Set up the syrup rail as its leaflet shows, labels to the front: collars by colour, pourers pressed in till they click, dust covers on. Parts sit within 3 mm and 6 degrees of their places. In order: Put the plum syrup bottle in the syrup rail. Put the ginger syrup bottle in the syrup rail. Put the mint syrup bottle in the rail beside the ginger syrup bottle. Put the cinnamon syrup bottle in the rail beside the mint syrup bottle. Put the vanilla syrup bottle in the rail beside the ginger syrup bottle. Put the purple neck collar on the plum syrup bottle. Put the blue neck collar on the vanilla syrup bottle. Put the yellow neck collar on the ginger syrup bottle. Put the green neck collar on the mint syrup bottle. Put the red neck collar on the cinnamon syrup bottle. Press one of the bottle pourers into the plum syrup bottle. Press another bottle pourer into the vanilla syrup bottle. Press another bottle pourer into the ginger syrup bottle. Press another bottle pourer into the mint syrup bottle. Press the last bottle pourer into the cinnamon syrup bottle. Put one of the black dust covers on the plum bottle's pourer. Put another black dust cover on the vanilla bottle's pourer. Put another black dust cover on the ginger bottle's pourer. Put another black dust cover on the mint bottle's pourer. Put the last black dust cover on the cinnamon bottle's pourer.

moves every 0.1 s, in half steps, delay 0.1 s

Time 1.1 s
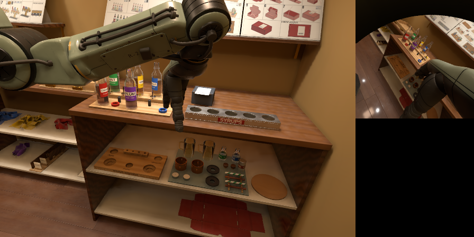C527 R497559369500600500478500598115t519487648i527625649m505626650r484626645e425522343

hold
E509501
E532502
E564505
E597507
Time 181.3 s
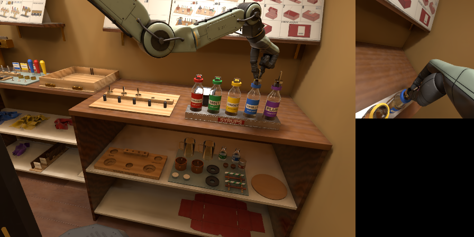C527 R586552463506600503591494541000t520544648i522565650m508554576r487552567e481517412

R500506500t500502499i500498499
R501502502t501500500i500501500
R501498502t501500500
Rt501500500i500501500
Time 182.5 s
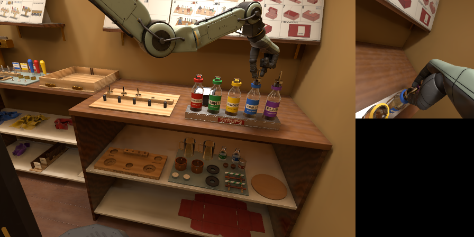C527 R586551463505600502591494541010t519535648i521576650m508553585r487548578e481517412

R500462500m500500503
R497456499m500500502
R481452507m500500502
R460456514498498501500
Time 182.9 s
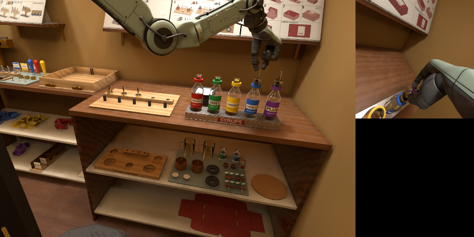C527 R585541463505600503591494541009t520536648i521576650m508553588r487548580e482516413

R434474525
R414494534
R402512539
R402522539501498502500
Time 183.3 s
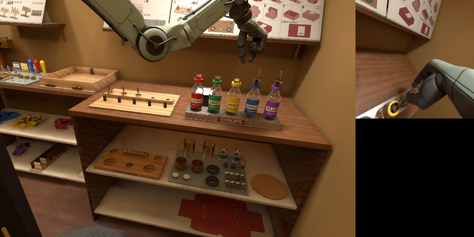C527 R567539470506600502591494542009t520536648i521576650m508552589r487548580e472524415

R403530536
R405532535499498503500
R406534537
R404534538
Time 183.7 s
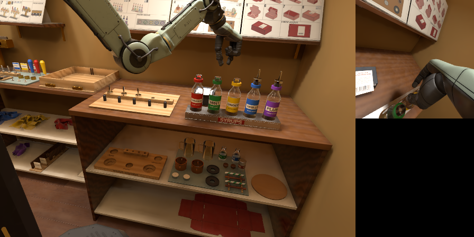C527 R549544477506600503590494543009t520536648i521576650m508552589r487548580e461531416

R403534536
R406534537
R407534536499498503500
R407532536
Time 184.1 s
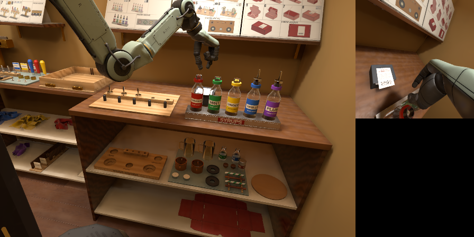C527 R525552486505600502590494543009t520536648i521576650m508552589r487548580e444540415

R407532536500498500500
R406532534500498500500
R406532534
R407532536
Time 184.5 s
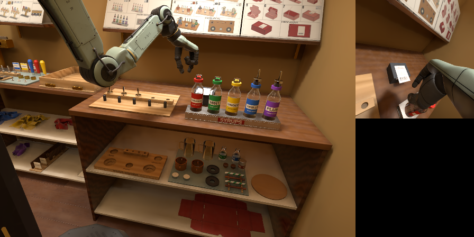C527 R504559494505600502590494544009t520536648i521576650m508552589r487548580e433544412

R407532536
R407532536499498503500
R407532536
R407532536500498500500
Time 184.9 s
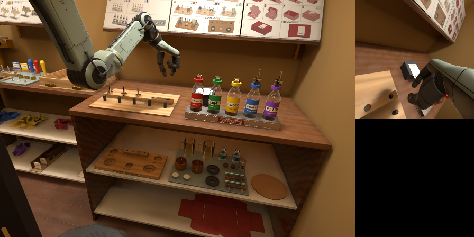C527 R483566502505600502589495544009t520536648i521576650m508552589r487548580e424546411

R407534536
R407534536501498502500
R408536533
R408538533
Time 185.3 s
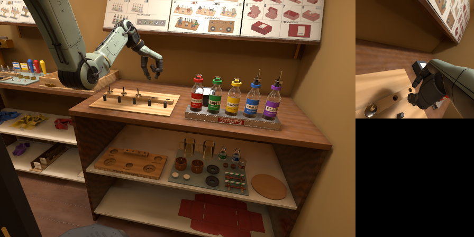C527 R462574509505600502589494545009t520536648i521576650m508552589r487548580e418546411

R417542532
R428546528500498500500
R453548518
R479546508
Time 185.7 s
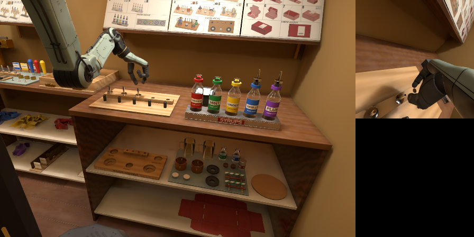C527 R447584515506600502589494546009t520536648i521576650m508552589r487548580e414546412

R496544500
R500542500
R502536499501500502500
R500528500
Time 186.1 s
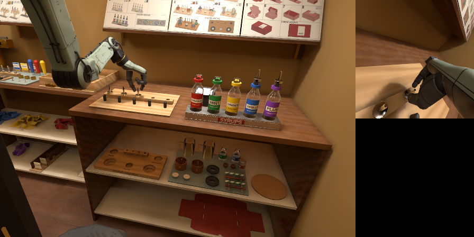C527 R446594516505600502589495546009t520536648i521576650m508552589r487548580e413546411

R500516500
hold
hold
hold
R500500500
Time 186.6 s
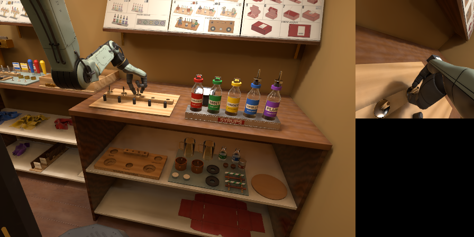C527 R446596516505600502589495546009t520536648i521576650m508552589r487548580e413546411

Rt500503500i500497500
Rt500504500i500496500
Ri500496500
Rt500503500i501496500
Rt500503500i501496500
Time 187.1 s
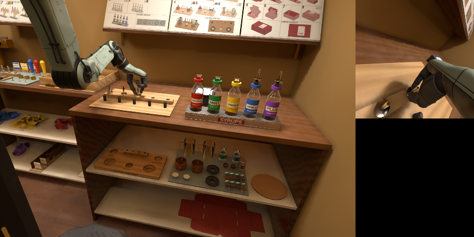C527 R446596516505600502589495546003t520540648i521572650m508552589r487548580e413546411

Rt499503500i500496500
Rt500503500i500496500
Rt500504500i500496500
Rt500501500i500499500
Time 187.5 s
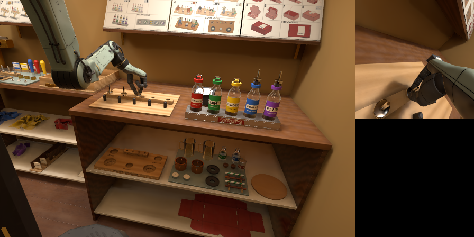C527 R446596516505600503589495546000t520543649i522568651m508552589r487548580e413546411

Rt500505498i501494498m500500499r500500498
Rt501509497i502490496m500500496r500500496
Rt501511496i502489495
Rt502512496i502489496m500500496r500500496
